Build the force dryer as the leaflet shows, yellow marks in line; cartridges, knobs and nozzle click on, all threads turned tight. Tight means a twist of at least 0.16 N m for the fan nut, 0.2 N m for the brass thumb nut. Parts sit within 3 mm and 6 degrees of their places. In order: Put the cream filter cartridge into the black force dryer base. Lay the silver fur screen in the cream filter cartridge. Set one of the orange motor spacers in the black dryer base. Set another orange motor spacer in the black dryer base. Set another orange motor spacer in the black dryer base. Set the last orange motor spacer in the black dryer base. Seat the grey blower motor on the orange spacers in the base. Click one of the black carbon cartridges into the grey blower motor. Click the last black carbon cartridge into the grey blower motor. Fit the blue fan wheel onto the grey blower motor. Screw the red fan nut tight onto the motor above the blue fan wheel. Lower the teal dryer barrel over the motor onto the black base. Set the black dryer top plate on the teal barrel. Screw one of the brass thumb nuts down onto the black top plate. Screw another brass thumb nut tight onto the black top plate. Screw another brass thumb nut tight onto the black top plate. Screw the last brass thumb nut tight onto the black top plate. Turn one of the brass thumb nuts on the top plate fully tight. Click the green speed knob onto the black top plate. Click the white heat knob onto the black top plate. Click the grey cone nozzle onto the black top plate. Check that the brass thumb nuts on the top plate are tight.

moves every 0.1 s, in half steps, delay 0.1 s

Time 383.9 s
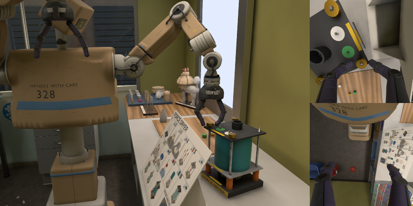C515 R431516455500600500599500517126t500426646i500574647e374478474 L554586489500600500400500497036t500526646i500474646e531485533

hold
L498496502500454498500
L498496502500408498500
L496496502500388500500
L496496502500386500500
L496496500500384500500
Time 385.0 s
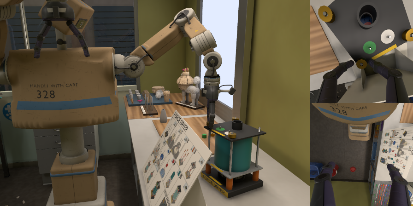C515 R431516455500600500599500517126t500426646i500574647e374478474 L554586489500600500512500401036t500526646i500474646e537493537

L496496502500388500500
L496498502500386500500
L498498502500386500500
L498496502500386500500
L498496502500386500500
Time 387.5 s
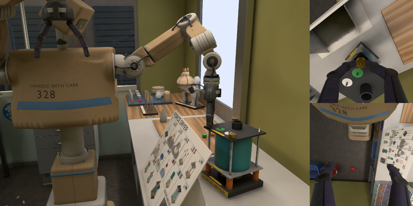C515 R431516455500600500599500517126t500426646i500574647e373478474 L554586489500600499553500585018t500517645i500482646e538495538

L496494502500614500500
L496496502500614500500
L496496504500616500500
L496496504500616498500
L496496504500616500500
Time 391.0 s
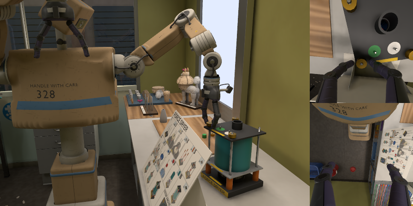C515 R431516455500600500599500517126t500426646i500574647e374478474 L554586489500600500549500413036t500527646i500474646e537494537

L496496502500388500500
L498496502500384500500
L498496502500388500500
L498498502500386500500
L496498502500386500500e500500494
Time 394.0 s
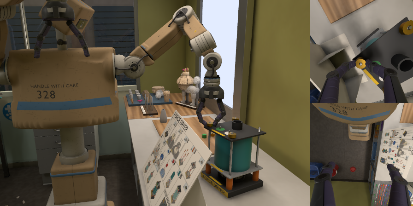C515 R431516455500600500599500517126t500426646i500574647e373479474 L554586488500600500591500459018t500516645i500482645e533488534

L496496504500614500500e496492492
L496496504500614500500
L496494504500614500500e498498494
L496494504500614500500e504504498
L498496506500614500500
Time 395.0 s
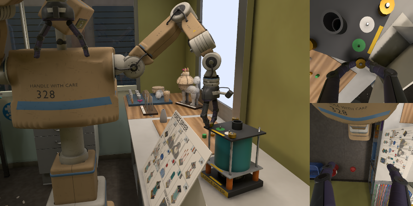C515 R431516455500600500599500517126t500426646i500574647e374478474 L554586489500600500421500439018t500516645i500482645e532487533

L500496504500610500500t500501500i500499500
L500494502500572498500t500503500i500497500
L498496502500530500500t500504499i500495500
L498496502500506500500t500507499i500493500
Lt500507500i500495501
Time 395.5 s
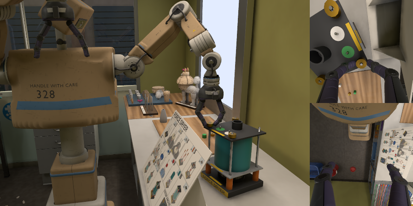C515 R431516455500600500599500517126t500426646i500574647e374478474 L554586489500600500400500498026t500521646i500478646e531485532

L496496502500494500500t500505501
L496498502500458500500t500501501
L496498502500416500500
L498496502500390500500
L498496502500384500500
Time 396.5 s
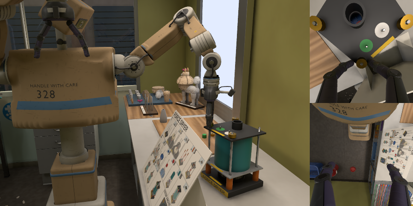C515 R431516455500600500599500517126t500426646i500574647e374478474 L554586489500600500488500401035t500526646i500474647e536492536

L498498502500386500500
L496498502500386500500
L496496502500384500500
L496496502500384500500
L498496500500386500500
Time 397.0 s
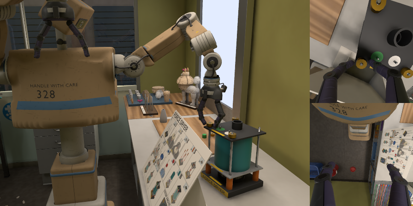C515 R431516455500600500599500517126t500426646i500574647e374478474 L554586489500600500580500439035t500526646i500474647e539496538

L498498502500386500500
L496498502500388500500e500500496
L496496502500384500500
L496496502500386500500e502504496
L498496502500386500500e500498496
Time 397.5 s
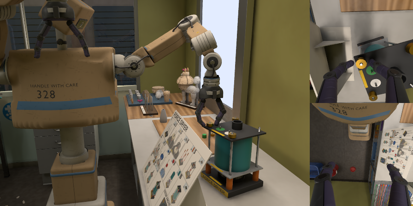C515 R431516455500600500599500517126t500426646i500574647e374479474 L554586489500600500593500537035t500526646i500474647e540498539

L498496502500384500500
L498496502500386500500e504506498
L496498502500384500500t500495500i500505500e498496496
L496496502500386500500t500494500
L496496502500392500500t500494500i500505500
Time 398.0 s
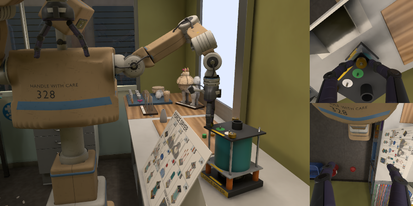C515 R431516455500600500599500517126t500426646i500574647e374479474 L554586489500600500515500599031t500524646i500476647e540498538

L498498502498428500500t500494500i500505500
L498498502500468500500t500494500i500505500
Lt500499500i500502500
Lt500487495i500518493
L498498500498506498500t500474487i500537480
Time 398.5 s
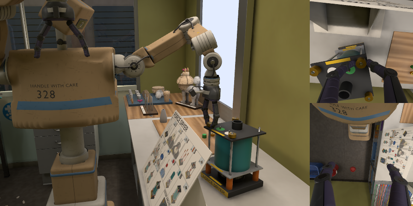C515 R431516456500600500599500517126t500426646i500574647e374479474 L554586489500600501472499596023t500519647i500479647e541499539

L498498502498538500500t500464478i500549466
L496496502500576500500i500547467
L498496502500598500500t500466480i500545470e490480490
L498494500500602500500
L496494500500604500500t500466479i500547467
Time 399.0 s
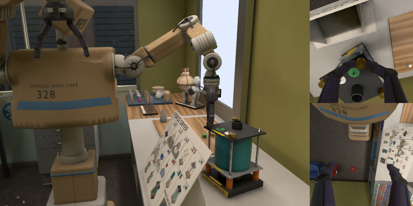C515 R431516455500600500599500517126t500426646i500574647e374479474 L554587489500600500525500597018t500517645i500482646e539496538

L496496500500606498500
L496496502500604500500
L496494502500604500500
L496496502500602500500
L496496502500602500500
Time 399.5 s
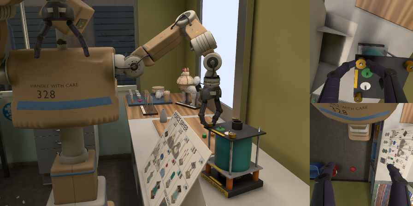C515 R431516455500600500599500517126t500426646i500574647e373478474 L554587489500600500593500536018t500517645i500482646e537493537

L496494502500604500500
L496494502500606500500
L496496502500604500500e488482486
L496496502500598500500
L496494504500566498500
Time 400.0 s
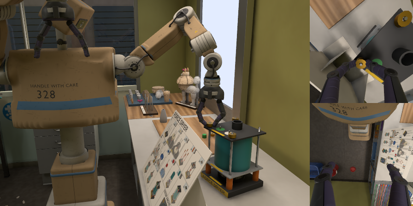C515 R431516455500600500599500517126t500426646i500574647e373478474 L554587489499600500585501447018t500517645i500482646e534488534

hold
hold
hold
L496496504500544500500
L496496504500588500500
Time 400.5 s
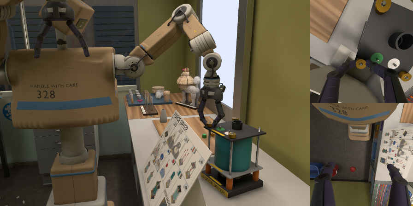C515 R431516455500600500599500517126t500426646i500574647e373478474 L554587489500600500570500428018t500517645i500482646e533487534

L496494504500608500500e500498494
L496494504500604500500
L496496504500566500500
L496494504500526500500
hold
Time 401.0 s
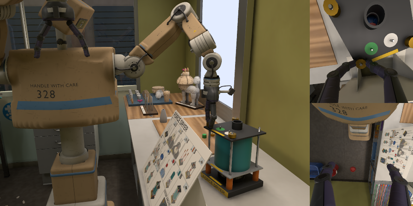C515 R431516455500600500599500517126t500426646i500574647e373478475 L554587489500600500500500400018t500517645i500482646e532486533

L498496504
L498496504500506500500
L498494504500546500500e506508502
L498494504500580498500e506510502
L498496504500564498500
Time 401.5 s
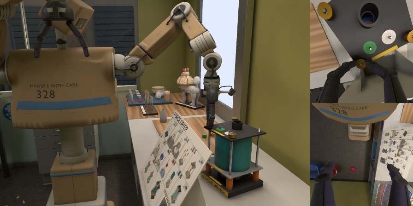C515 R431516455500600500599500517126t500426646i500574647e373478474 L554587488500600500479500402018t500517645i500482646e532487533

hold
L498494504500506500500
hold
hold
L498496504500546500500
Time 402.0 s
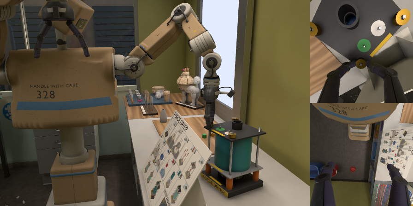C515 R431516455500600500599500517126t500426646i500574647e374479474 L554587488500600500459500409018t500516645i500482646e532487533

L498496504500586500500e504502498
L498494504500570500500
hold
hold
hold
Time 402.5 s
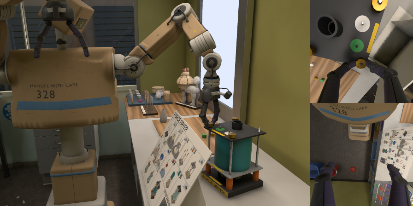C515 R431516455500600500599500517126t500426646i500574647e374478474 L554587489500600500426500433018t500516645i500482646e532487533

L498496504500530498500
L498496504500554498500
L498496502500544500500
hold
hold
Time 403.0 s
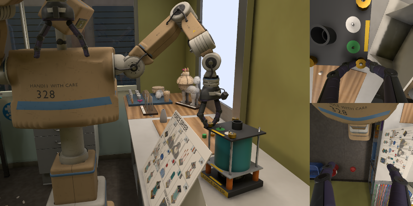C515 R431516455500600500599500517126t500426646i500574647e374478474 L554587489500600501411500453018t500516645i500482646e532486532

hold
L498496502500494500500t500482492i500528487
L496498502500488500500t500499500i500501500
Lt500502500i500498500
Lt500504500i500496500
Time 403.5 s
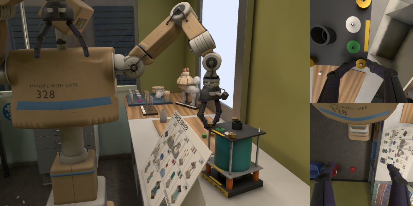C515 R431516455500600500599500517126t500426646i500574647e374478474 L554587489500600501414500449020t500518646i500481646e532486532

Lt500507500i500494500
L496492502t500508500i500494500e504506504
L498466504498498498500t500505500i500494500e501502518
L500442512498494498500t500505500i500494500e495498532
L507446542498480498500i500497500e489498550
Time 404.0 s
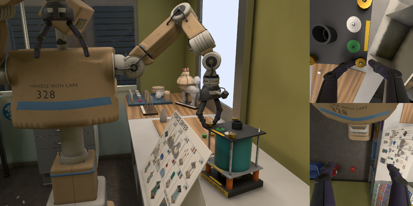C515 R431516455500600500599500517126t500426646i500574647e374478474 L554583489500600500415500448036t500526646i500474646e531486537

L514468574496464498500e492512572
L519502592496454496500e500530584
L521530593496450496500
L521544593498450494500
L521544595498450494500
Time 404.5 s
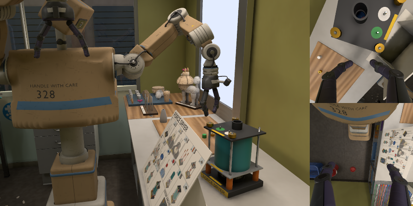C515 R431516456500600500599500517126t500426646i500574647e374479474 L559582509503600496438499421041t500529646i500471646e529492558

L519542596498450492500
L519542596498450492500
L521544595500450492500
L521544595500450492500
L521544595500450492500
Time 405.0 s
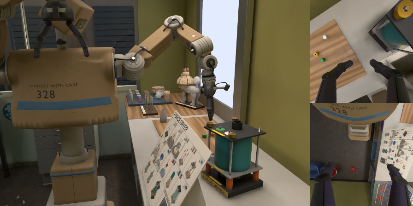C515 R431516456500600500599500517126t500426646i500574647e374479474 L565594533511599497479500402041t500529646i500471646e524498572

L521542591500452492500
L521542593502452492500
L521544593502450492500
L521542593504450492500
L521542593504450494500
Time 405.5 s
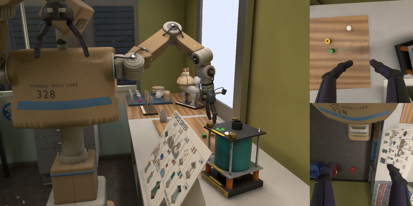C515 R431516455500600500599500517126t500426646i500574647e374479474 L571607558517598504524499403041t500529646i500471646e522505579

L521542591504452494500
L523544593504452492500
L523544593504452492500
L521544591506450494500
L521546589506452494500
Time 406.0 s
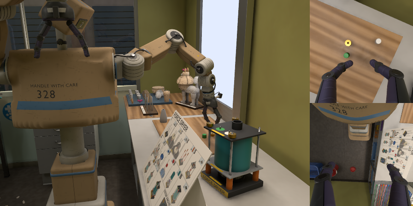C515 R431516456500600500599500517126t500426646i500574647e374479474 L577619583518597515564500423041t500529646i500471646e524515582

L520548579506458494500
L514550554504470496500
L505546526502484498500
L500528508
hold
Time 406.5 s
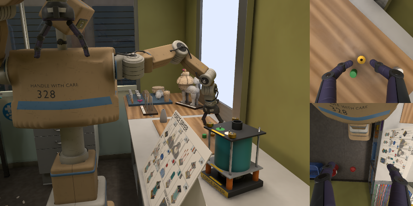C515 R431516456500600500599500517126t500426646i500574647e373479474 L581632597515596522582500443041t500529646i500471646e529527580

hold
hold
L498512500
L498528498502500500500t500496499i500507499e508530496
L498534498t500497500i500503500e510536494
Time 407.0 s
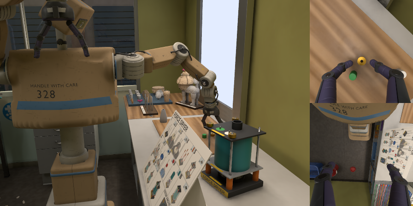C515 R431516456500600500599500517126t500426646i500574647e374479474 L581635597516596523582500443041t500529646i500471646e530530580

L498530498t500494499i500509498e508530494
L498518500t500501501i500499501
Lt500501501
hold
Lt500496500i500504500
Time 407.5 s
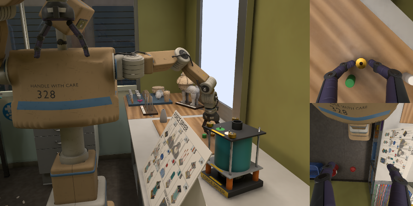C515 R431516456500600500599500517126t500426646i500574647e374479474 L581640597516596523582500443035t500527646i500475647e530533580

Lt500495500i500505500
Lt500495500i500505500
Lt500495500i500505500
Lt500495500i500505500
Lt500495500i500505500
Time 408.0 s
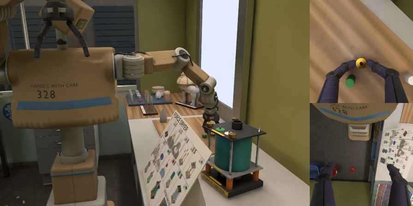C515 R431516456500600500599500517126t500426646i500574647e374479474 L581640597516596523582500443023t500520646i500480647e530533580

Lt500496499i500506498
Lt500490496i500516494
Lt500484493i500525489
Lt500483492i500525488
Lt500482492i500526488
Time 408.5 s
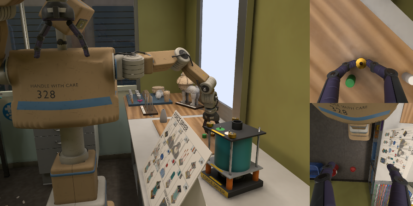C515 R431516456500600500599500517126t500426646i500574647e374479474 L581640597516596523582500443019t500518646i500482646e530533580

Lt500483493
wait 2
L498466498500482500500
L498434494500462500500
L501412482500446500500
L503408466498436500500
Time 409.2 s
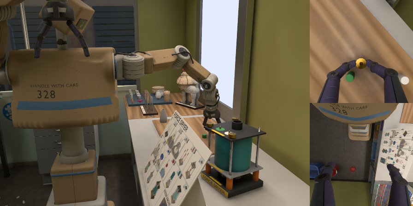C515 R431516456500600500599500517126t500426646i500574647e374479474 L581632596511596526591500458019t500518646i500482646e531527578

L506412446498432500500
L508422434500432500500
L508424424500430502500e544478431
L508426420500430502500e544472419
L506430420500432502500e542476413
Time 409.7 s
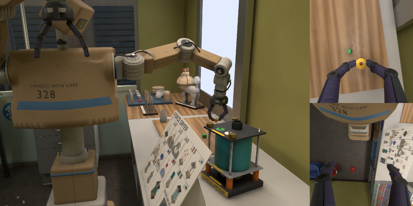C515 R431516456500600500599500517126t500426646i500574647e374479474 L584610581495596527598500518019t500518646i500482646e539519565

L506430420500432500500e539480407
L506438428498438500500e533490411
L504444436498442500500e527494411
L502448440498444500500e521496411
L502450440498446500500e517498409
